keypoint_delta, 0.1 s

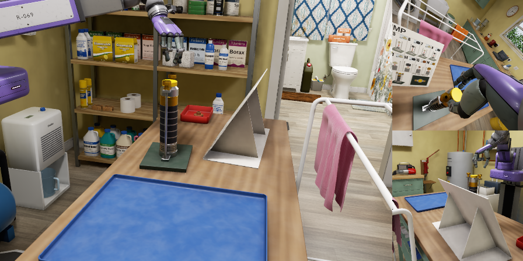R -69 169 1138, 1 100 0, 65 0 -76, 36, tips 15 22 121, 24 73 123, 6 73 123, -8 31 78, -18 33 70. Base. Camera 503, 2 34 94, 100 -5 0

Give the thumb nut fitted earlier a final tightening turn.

R498496499495500503503500498t500496500i500504500m500504500r500500499l500500500 B500500500
